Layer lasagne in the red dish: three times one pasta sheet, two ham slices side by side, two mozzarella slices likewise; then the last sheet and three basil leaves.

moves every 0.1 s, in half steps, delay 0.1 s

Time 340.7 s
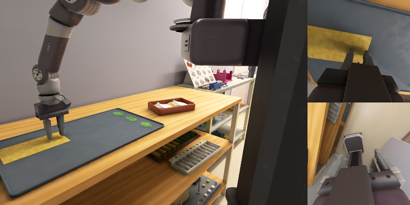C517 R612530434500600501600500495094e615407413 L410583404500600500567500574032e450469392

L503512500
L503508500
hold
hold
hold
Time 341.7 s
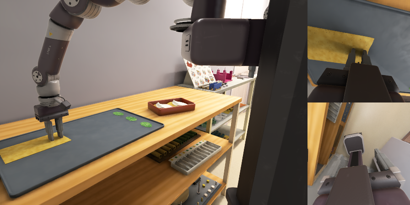C517 R612530434500600501600500495094e614407413 L410585403500600500567500574013e450471392

L501504496501500499494
L501504496500500500494
hold
hold
L503474497
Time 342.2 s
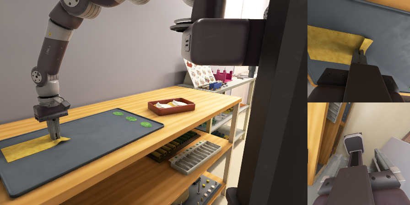C517 R612530434500600501600500495094e614407413 L410585403500600500567500574004e450472392

L504442498
L504412501500500500495
L509396502
L509388502
L512390505
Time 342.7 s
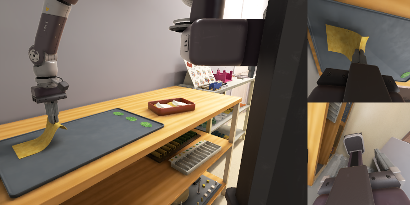C517 R612530434500600501600500495094e615407413 L411560404500600500567500574003e451449392

L521396513
L533404526
L551424542500506500500
L569446555500510500500
L580468563501512499500
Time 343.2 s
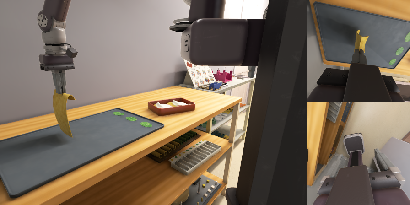C517 R611530434500600501600500495094e615407413 L421541413499600500570501572003e461427397

L582482567503512500500
L582488567503510500500
L584490568501510499500
L585490567501510499500
L585490567503512500500
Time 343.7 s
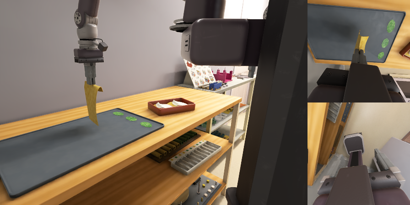C517 R611530434500600501600500495094e614406413 L443538431499600501576500565003e473420410

L585490567503512500500
L584490569503510500500
L584490569503510500500
L584488569503512500500
L583488566501512499500
